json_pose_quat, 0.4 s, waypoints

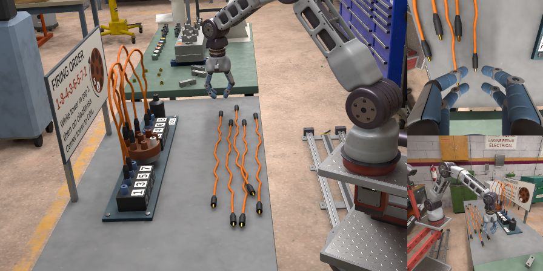R 219 -607 90, 0 0 -100, 53 -85 0, 24, tips 18 -20 146, 18 20 147, -18 20 147, -18 -20 147. Base. Camera 1684 408 773, -72 -54 -43, -57 82 -8
{"arm": {"position": [0.219, -0.607, 0.090], "rotation": [0.001, 0.962, 0.273, 0.000], "gripper": 0.024, "thumb": [0.018, -0.020, 0.146], "index": [0.018, 0.020, 0.147], "middle": [-0.018, 0.020, 0.147], "ring": [-0.018, -0.020, 0.147]}, "base": [0.000, 0.000, 0.000]}

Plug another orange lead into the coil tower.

{"arm": {"position": [0.237, -0.596, 0.023], "rotation": [0.001, 0.963, 0.269, -0.004], "index": [0.018, 0.021, 0.146], "middle": [-0.018, 0.020, 0.146]}}
